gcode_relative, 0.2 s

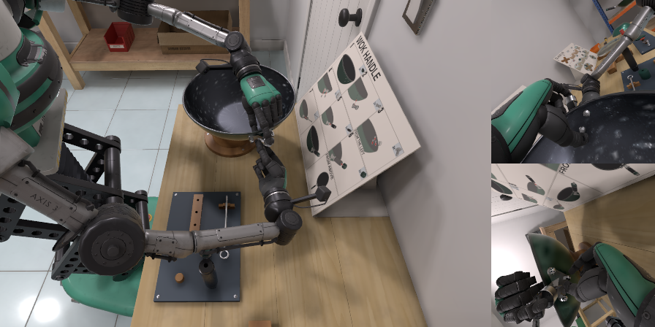R 516 -146 109, -23 86 46, 50 51 -70, 6, tips 15 32 124, 16 62 126, 6 44 75, -10 40 66, -21 39 59. L 515 -147 149, 4 -48 -88, -7 88 -48, 49, tips 15 -4 125, 15 -93 126, 6 -43 74, -10 -40 66, -22 -39 60. Base. Camera 341 -603 646, 17 60 -78, 96 -29 -1

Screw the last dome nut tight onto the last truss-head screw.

T1 G91 G1 X0.0 Y0.0 Z0.0 A0.0 B0.0 C0.0 S6.1
T2 G91 G1 X0.0 Y0.0 Z0.0 A0.0 B0.0 C0.0 S45.8
T2 M100 (thumb) 0.0 -3.4 0.0
T2 M100 (index) -0.1 -1.0 0.0
